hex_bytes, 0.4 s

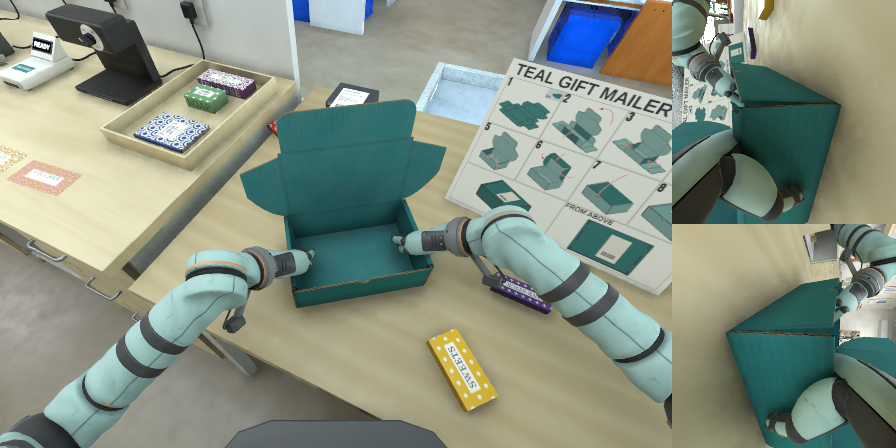R 145 520 351, -6 78 63, -99 1 -10, 5, tips 11 30 104, 18 46 104, 3 49 104. L -83 515 308, -14 77 62, -98 -1 -20, 7, tips 13 -30 103, 17 -50 104, 4 -50 104. Base. Head 0 45. Camera 547, 0 80 61, 100 0 0

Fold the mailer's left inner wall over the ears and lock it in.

8027FF7FB800800800FF98008008008008008008008008008657F786A800800800FF780A8998498067A38217F87DC809800800800800800
